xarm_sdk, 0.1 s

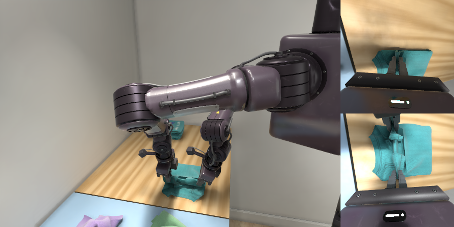R 372 99 49, 44 -8 -89, 47 -83 30, 6. L 485 164 47, 16 -27 -95, 48 -82 31, 7. Base. Camera -87 700 610, 67 -66 -34, -71 -71 -3
right.set_servo_cartesian([372.5, 98.7, 48.6, 161.2, -19.3, 36.0])
right.set_gripper_position(49)
left.set_servo_cartesian([485.4, 163.6, 46.9, 161.6, -0.1, 30.1])
left.set_gripper_position(54)
base.move(0.0, 0.0, 0.0)

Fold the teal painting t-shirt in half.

right.set_servo_cartesian([372.5, 99.2, 45.8, 161.3, -19.4, 36.0])
right.set_gripper_position(53)
left.set_servo_cartesian([485.5, 164.5, 44.6, 161.6, -0.1, 30.1])
left.set_gripper_position(53)
